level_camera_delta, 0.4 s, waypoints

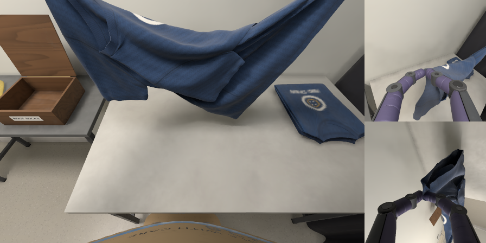R 338 38 394, -37 76 53, -32 43 -84, 0, tips 0 -10 144, 0 5 143. L -282 37 399, 65 36 67, 76 -30 -57, 0, tips 0 8 148, 0 -7 148. Base. Head 0 52. Camera 566, 0 79 62, 100 0 0

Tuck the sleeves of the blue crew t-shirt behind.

R503496501500500500500t500525486i500466476 L500500500500500500500t500465477i500546463
